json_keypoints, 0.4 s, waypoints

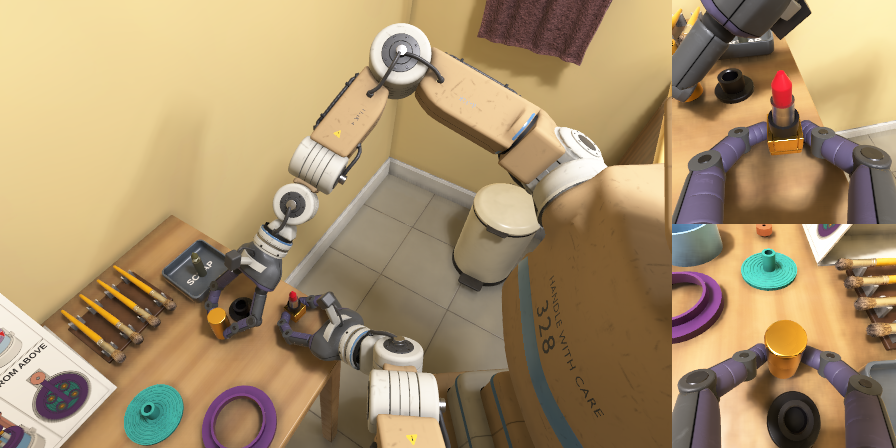R 581 -154 36, 57 54 -62, 70 -72 1, 23, tips 0 -20 146, 0 20 146. L 460 -180 17, 60 -64 -48, -73 -68 0, 20, tips 0 19 144, 0 -18 146. Base. Camera 417 152 666, -5 -63 -78, -100 7 1
{"right": {"points": [512.6, -219.8, 109.9, 566.0, -139.0, 35.9, 596.0, -170.0, 36.3], "thumb": [0.0, -20.2, 145.7], "index": [0.0, 19.6, 146.2]}, "left": {"points": [388.0, -103.1, 73.7, 445.6, -193.9, 16.7, 474.9, -166.3, 16.6], "thumb": [0.0, 18.9, 144.3], "index": [0.0, -17.9, 145.6]}, "base": [0.0, 0.0, 0.000]}

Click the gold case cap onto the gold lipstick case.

{"right": {"points": [393.1, -250.1, 190.6, 451.6, -174.6, 116.6, 471.3, -195.0, 116.8], "thumb": [0.0, -0.5, 137.7], "index": [0.0, -8.1, 133.8]}, "left": {"points": [387.4, -102.8, 70.1, 450.1, -188.1, 12.2, 468.7, -170.7, 12.3], "thumb": [0.0, -23.1, 117.2], "index": [0.0, 39.1, 88.6]}}
